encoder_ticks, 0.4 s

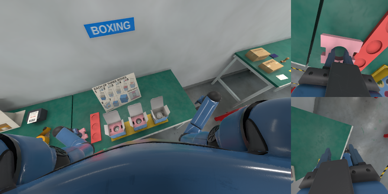R joints 43 3 110 0 -98 7, 384 -502 258, 18 -17 -97, -77 -64 -3, 60. L joints 58 12 64 1 -76 -31, 301 567 65, 1 -1 -100, 46 -89 1, 29. Torso joints 831. Base. Camera 97 -7 991, 50 -6 -87, -12 -99 0
2541,2080,3299,2048,931,2131,60,2711,2189,2776,2057,1180,1693,29,831,0,0,2048

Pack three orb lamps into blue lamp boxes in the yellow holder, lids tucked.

2540,2080,3300,2048,930,2132,60,2697,2141,2903,2066,1105,1699,35,831,0,0,2048
